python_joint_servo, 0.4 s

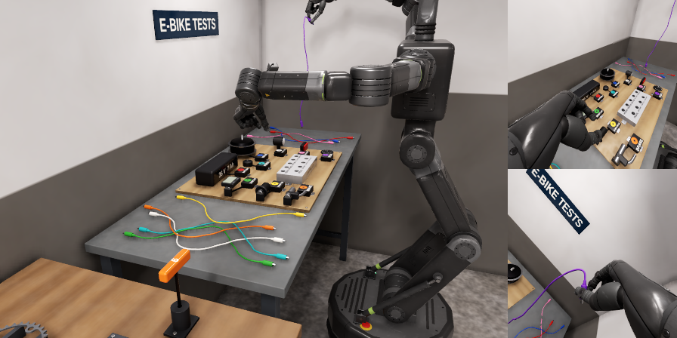R joints -1 130 20 90 123 -47 0, 482 -392 1428, 37 -7 -93, 91 23 35, 0, tips 41 40 122, 21 50 122, 6 44 73, -10 40 65, -21 39 59. L joints 93 76 -95 76 138 -72 -26, 440 399 1114, -29 -49 -82, -87 50 1, 10, tips 15 -29 125, 15 -64 126, 6 -44 74, -10 -40 66, -21 -39 60. Torso joints 389. Base. Camera 21 1519 1421, 35 -87 -35, -93 -36 -2
right.servo_j([-0.014, 2.266, 0.357, 1.570, 2.139, -0.828, 0.006])
right.gripper.move(0.000)
right.move_thumb(0.041, 0.040, 0.122)
right.move_index(0.021, 0.050, 0.122)
right.move_middle(0.006, 0.044, 0.073)
right.move_ring(-0.010, 0.040, 0.065)
right.move_little(-0.021, 0.039, 0.059)
left.servo_j([1.624, 1.326, -1.650, 1.326, 2.404, -1.259, -0.460])
left.gripper.move(0.010)
left.move_thumb(0.015, -0.029, 0.125)
left.move_index(0.015, -0.064, 0.126)
left.move_middle(0.006, -0.044, 0.074)
left.move_ring(-0.010, -0.040, 0.066)
left.move_little(-0.021, -0.039, 0.060)
torso.move(0.389)
base.move(0.000, 0.000, 0.000)

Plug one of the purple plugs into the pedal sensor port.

right.servo_j([-0.239, 2.294, 0.466, 1.437, 2.143, -0.675, -0.088])
right.move_thumb(0.032, 0.046, 0.122)
right.move_index(0.021, 0.046, 0.121)
right.move_ring(-0.010, 0.040, 0.064)
left.servo_j([1.624, 1.326, -1.650, 1.325, 2.405, -1.259, -0.460])
left.move_little(-0.021, -0.039, 0.059)
